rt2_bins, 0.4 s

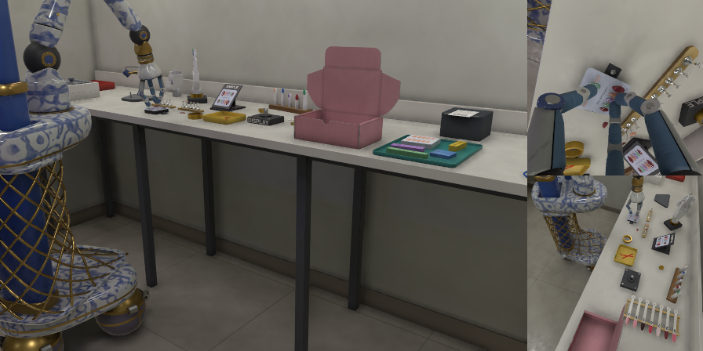R 406 -221 848, 19 -8 -98, 89 -40 21, 21, tips 0 -38 146, 8 4 147, -7 4 147. Base. Camera -1387 -1100 1153, 92 23 -30, 24 -97 -1

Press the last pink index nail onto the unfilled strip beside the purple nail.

0 144 90 139 141 160 146 224 128 130 128 128 128 128 128 128 128 128 128 128
